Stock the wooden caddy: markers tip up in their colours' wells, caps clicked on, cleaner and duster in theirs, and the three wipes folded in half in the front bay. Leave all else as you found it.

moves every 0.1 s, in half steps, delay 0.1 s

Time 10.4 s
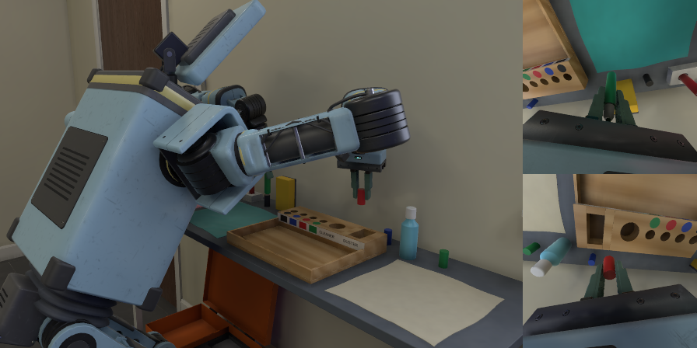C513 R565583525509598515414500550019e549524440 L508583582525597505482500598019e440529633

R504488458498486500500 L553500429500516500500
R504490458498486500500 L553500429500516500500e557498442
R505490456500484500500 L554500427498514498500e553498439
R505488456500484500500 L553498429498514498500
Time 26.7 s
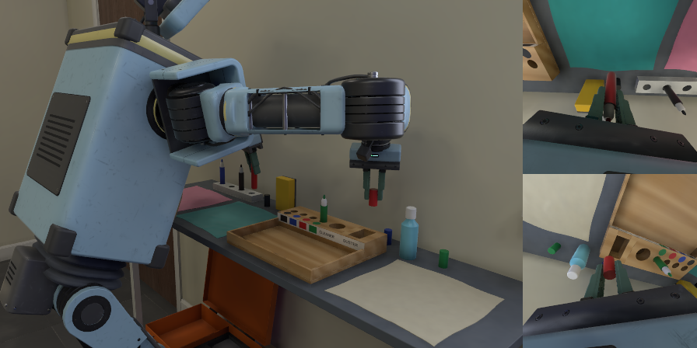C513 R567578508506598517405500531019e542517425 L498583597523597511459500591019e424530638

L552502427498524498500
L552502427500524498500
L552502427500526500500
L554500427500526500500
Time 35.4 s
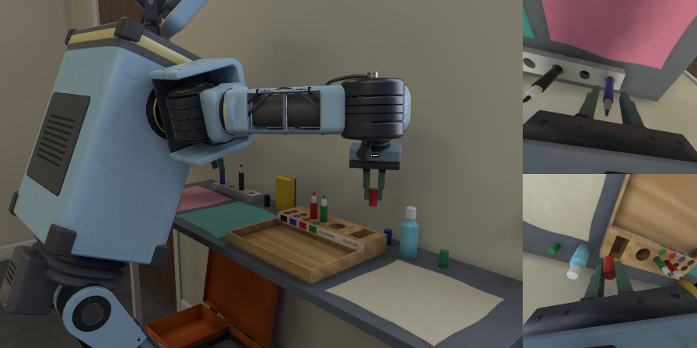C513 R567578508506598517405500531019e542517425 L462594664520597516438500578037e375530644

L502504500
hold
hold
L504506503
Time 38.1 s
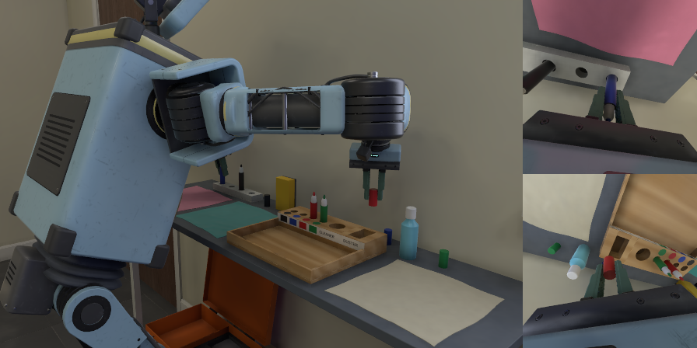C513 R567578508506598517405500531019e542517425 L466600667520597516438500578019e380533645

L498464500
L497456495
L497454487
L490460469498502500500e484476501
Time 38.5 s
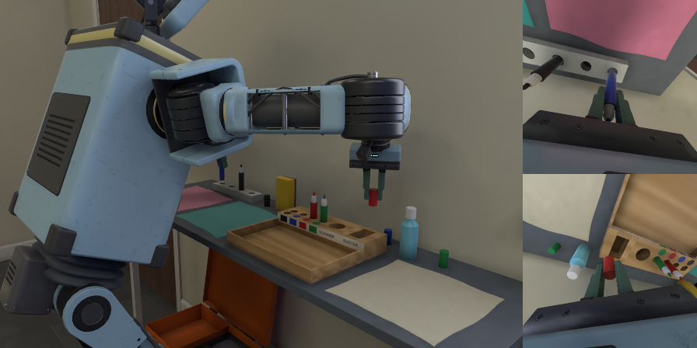C513 R567578508506598517405500531019e542517425 L465591666520597517438500578019e379531645

L484466450498506500500e474478499
L479474432500510500500e472490496
L479480420500510500500
L494488419500512502500
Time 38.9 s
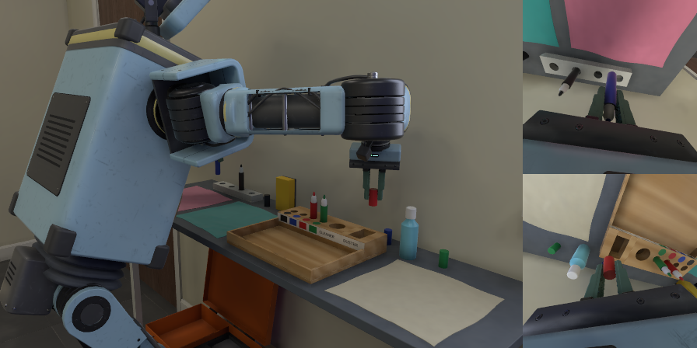C513 R567578508506598517405500531019e542517425 L462584654521596515442500581019e374527644

L514492421500514502500
L536496424500516500500
L550500424498516500500
L554502425498516500500
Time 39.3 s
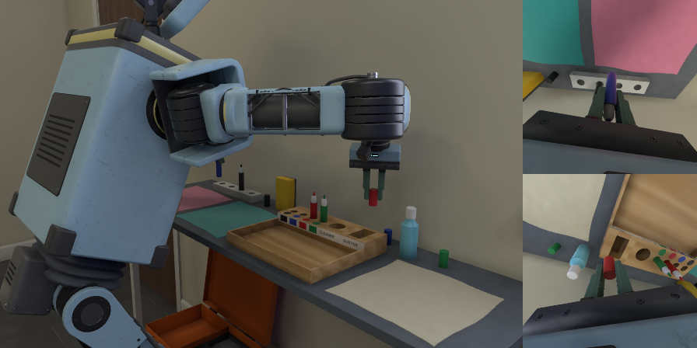C513 R567578508506598517405500531019e542517425 L467583637522597513451500587019e377527645

L556500426500518500500
L556500426500518500500e576502499
L556500426500516500500e577500495
L556502426500516500500e577504491
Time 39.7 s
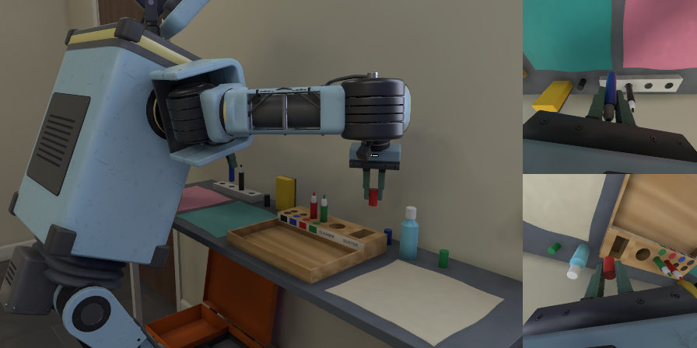C513 R567578508506598517405500531019e542517425 L479583620524597510463500593019e393529646

L554502427500518500500e576508487
L554500427500518500500e577506483
L554500425498516500500e578502477
L556502426498516500500
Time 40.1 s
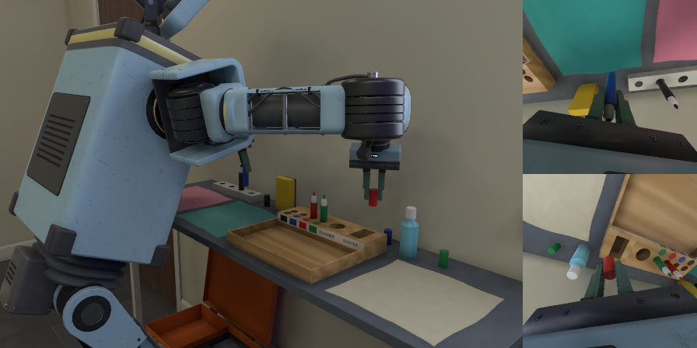C513 R567578508506598516405500531019e542517425 L491583604524597506475500597019e411530643

L556500428500516498500
L554502425500518498500
L554500427500518500500
L554500427500516500500
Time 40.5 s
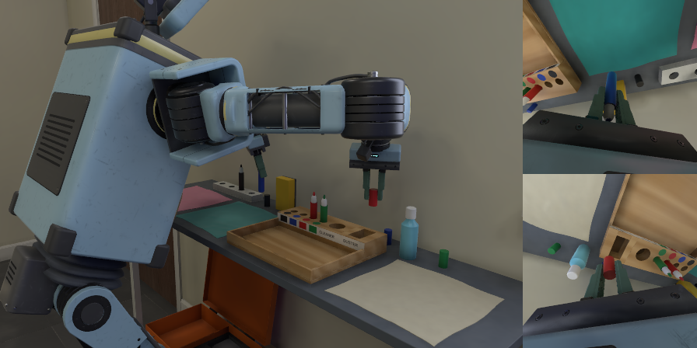C513 R567578508506598517405500531019e542517425 L504583588525597503488500599019e428531636

L554500425500516498500
L554500425500518498500
L554500427500516500500
L551504431500514500500
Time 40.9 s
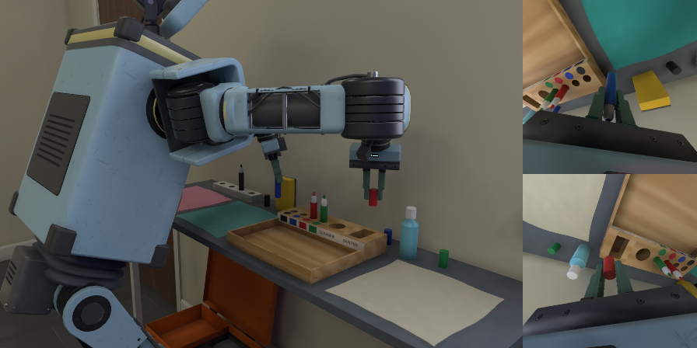C513 R567578508506598517405500531019e542517425 L516583572526597500501500600019e443531626

L548508436498512500500
L539510447498508500500
L534512454500506498500
L530512461500504498500
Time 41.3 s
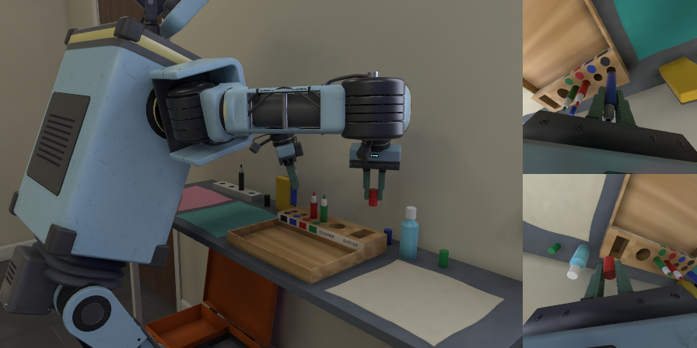C513 R567578508506598517405500531019e542517425 L526585559525597497509500600019e455532614

L525510468
L519506477500502500500
L514506482
hold
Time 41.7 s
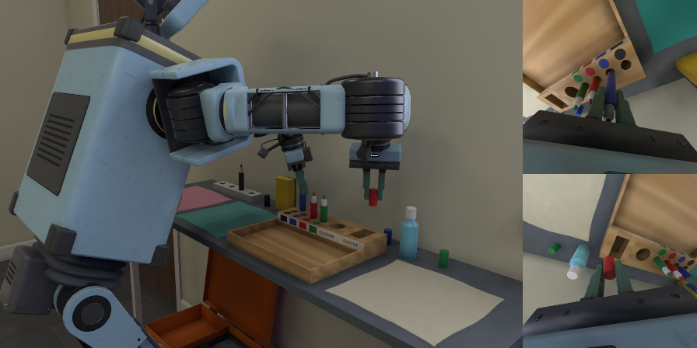C513 R567578508506598517405500531019e542517425 L531587552525597497511500599019e460533606

hold
L500500500
hold
hold
L498504502
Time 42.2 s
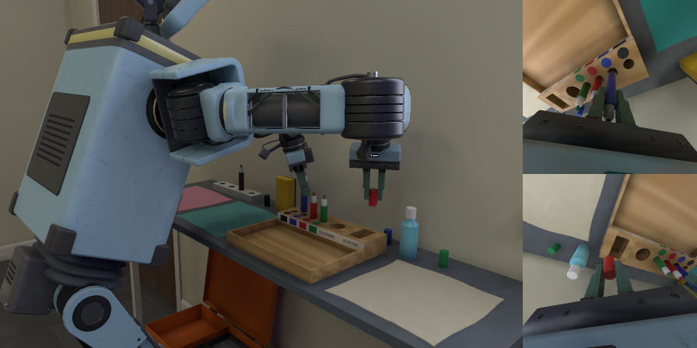C513 R567578508506598517405500531019e542517425 L532588551526597497511500599019e461533605

L497512504
L500520502
L500524500
L500526500
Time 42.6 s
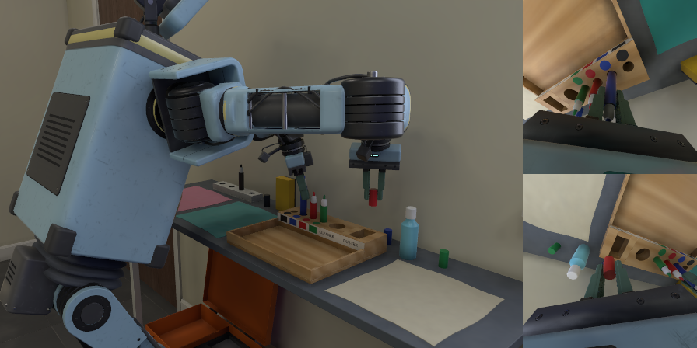C513 R567578508506598517405500531019e542517425 L531591552526597497511500599019e460534605

L500526500
L500526500
L500524500
L500520500
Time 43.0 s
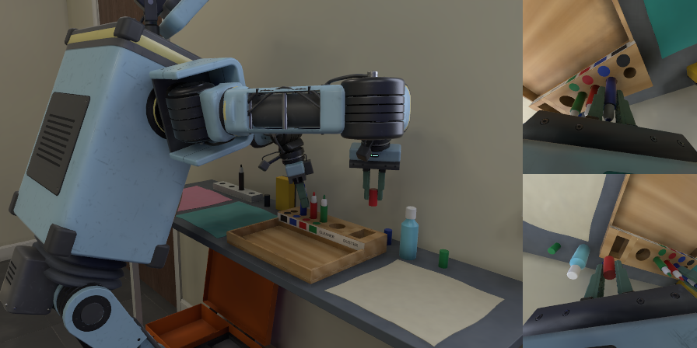C513 R567578508506598517405500531019e542517425 L531597552526597497511500599019e460537605

L500514500
L500508500
hold
hold
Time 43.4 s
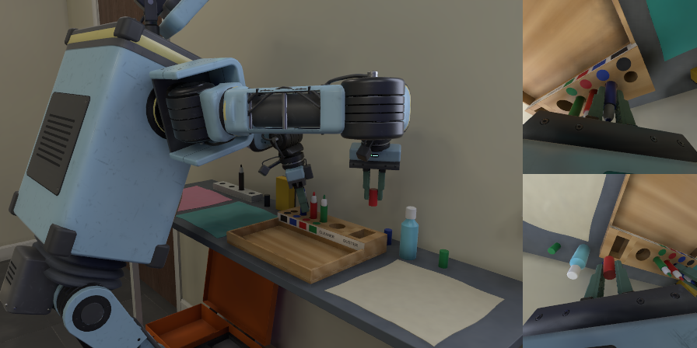C513 R567578508506598517405500531019e542517425 L531599552526597497511500599019e460539604

hold
L500500500500500500512
hold
hold
hold
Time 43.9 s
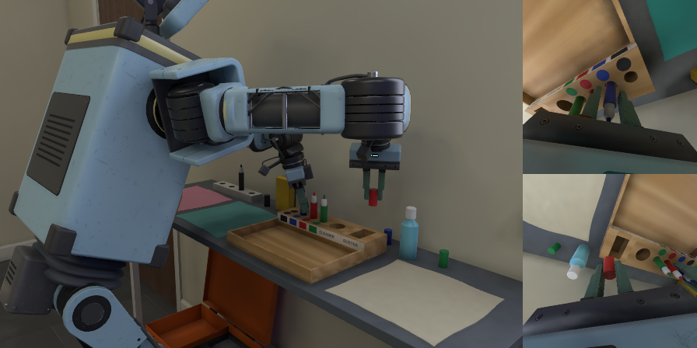C513 R567578508506598517405500531019e542517425 L531599552526597497511500599031e460539604

hold
hold
hold
hold
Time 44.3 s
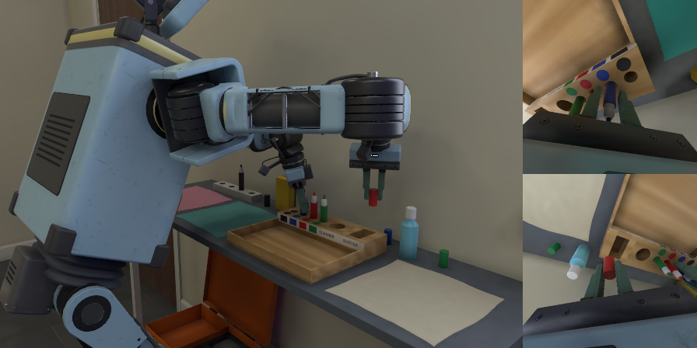C513 R567578508506598517405500531019e542517425 L531599552526597497511500599031e460539604

hold
hold
hold
hold
L498492500
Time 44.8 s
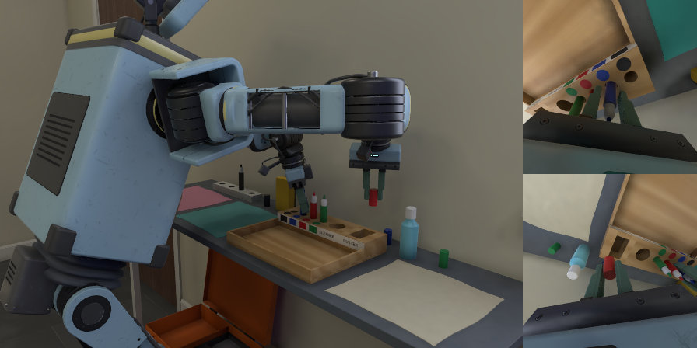C513 R567578508506598517405500531019e542517425 L531599552526597497511500599031e460539604

L498482500
L498470500
L496462501
L495454503
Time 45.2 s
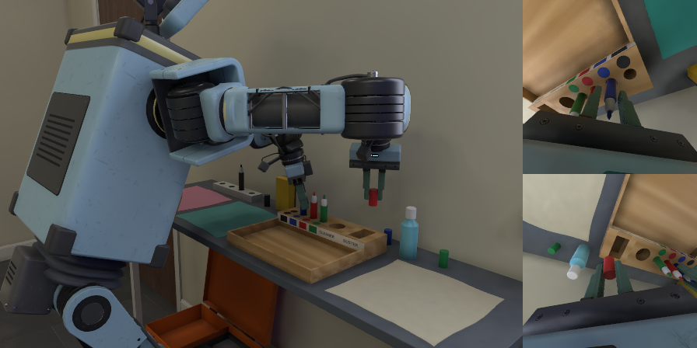C513 R567578508506598517405500531019e542517425 L531596552526597497511500599031e460537605

L493450507
L485450515500496500500
L478458528500492500500
L468474547500488500500
